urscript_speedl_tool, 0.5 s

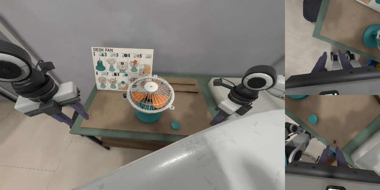R 359 446 188, 5 99 -12, 88 1 47, 27. L -260 360 164, 0 100 0, 91 0 43, 49. Base. Head -21 51. Camera 582, 0 78 63, 100 0 0

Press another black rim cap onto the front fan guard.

speedl(in_tool([0.003, 0.015, 0.135, 0.00, 0.01, 0.04]), a=5) # right
rq_move(200) # right
speedl(in_tool([0.000, 0.000, 0.000, 0.00, 0.00, 0.00]), a=5) # left
rq_move(158) # left
set_base([0.000, 0.000, 0.000])
set_head([0.00, 0.00])
